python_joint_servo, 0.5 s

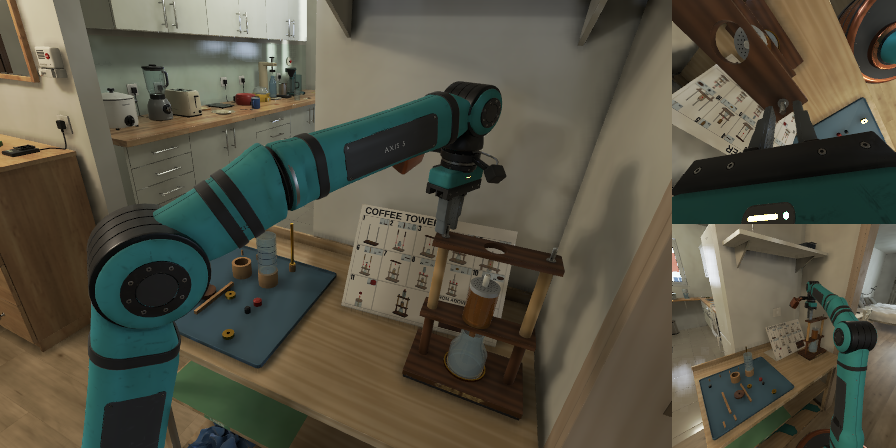R joints 57 9 69 0 101 -97, 429 -563 366, 0 0 -100, -64 76 0, 26. Base. Camera -217 -338 676, 90 -1 -44, 1 -100 4
arm.servo_j([0.992, 0.163, 1.207, -0.001, 1.767, -1.692])
arm.gripper.move(0.026)
base.move(0.000, 0.000, 0.000)

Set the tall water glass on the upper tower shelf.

arm.servo_j([0.868, 0.137, 1.212, -0.061, 1.784, -1.626])
